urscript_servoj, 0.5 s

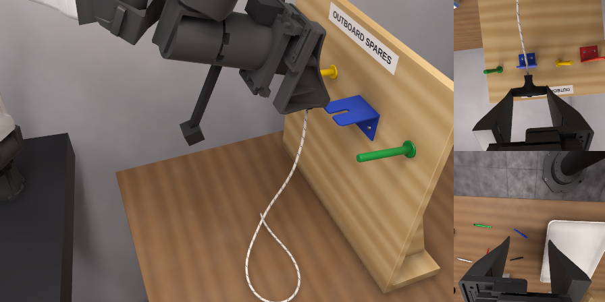R joints 0 27 93 59 91 -3, 399 -301 81, 1 -1 -100, -7 100 -1, 75. L joints 33 9 87 19 127 15, 522 114 322, 93 11 -34, -12 99 1, 64. Camera 325 -321 644, 16 72 -68, 97 -22 -1
servoj([0.0082, 0.4644, 1.6295, 1.0365, 1.5808, -0.0581]) # right
rq_move(0) # right
servoj([0.5696, 0.1556, 1.5233, 0.3361, 2.2116, 0.2630]) # left
rq_move(37) # left

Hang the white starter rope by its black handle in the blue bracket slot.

servoj([0.5397, 0.2228, 1.5062, 0.2558, 2.2039, 0.2636]) # left
rq_move(71) # left
